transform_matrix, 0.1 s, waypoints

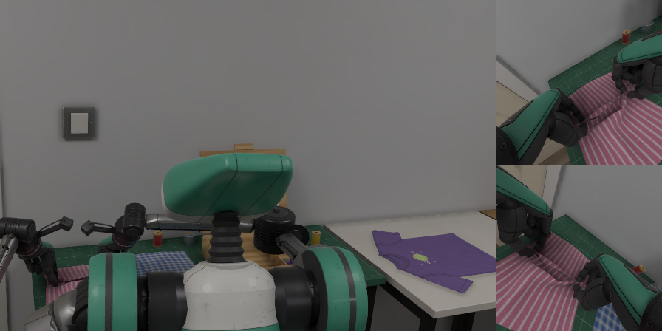R 560 217 791, -4 12 -99, 96 27 0, 0, tips 16 42 119, 18 57 121, 6 44 69, -10 40 61, -21 40 56. L 549 339 792, -1 -28 -96, -100 -2 1, 0, tips 17 -35 121, 18 -49 119, 6 -44 71, -9 -40 64, -21 -39 57. Base. Camera -799 210 1502, 93 -24 -28, -22 -97 8
right matrix: -0.268 0.963 -0.038 0.560 0.955 0.271 0.118 0.217 0.124 -0.005 -0.992 0.791; gripper: 0.000; thumb: 0.016 0.042 0.119; index: 0.018 0.057 0.121; middle: 0.006 0.044 0.069; ring: -0.010 0.040 0.061; little: -0.021 0.040 0.056
left matrix: 0.020 -1.000 -0.005 0.549 -0.960 -0.017 -0.279 0.339 0.279 0.010 -0.960 0.792; gripper: 0.000; thumb: 0.017 -0.035 0.121; index: 0.018 -0.049 0.119; middle: 0.006 -0.044 0.071; ring: -0.009 -0.040 0.064; little: -0.021 -0.039 0.057
base: 0.000 0.000 0.000

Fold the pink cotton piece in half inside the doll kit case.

right matrix: -0.260 0.965 -0.042 0.561 0.957 0.264 0.118 0.217 0.125 -0.009 -0.992 0.788; thumb: 0.020 0.070 0.105; index: 0.023 0.027 0.105; middle: 0.006 0.044 0.066; ring: -0.010 0.041 0.058; little: -0.021 0.040 0.053
left matrix: 0.020 -1.000 -0.001 0.551 -0.960 -0.019 -0.279 0.339 0.279 0.007 -0.960 0.788; thumb: 0.020 -0.067 0.105; index: 0.023 -0.025 0.105; middle: 0.006 -0.044 0.068; ring: -0.010 -0.040 0.060; little: -0.020 -0.039 0.055
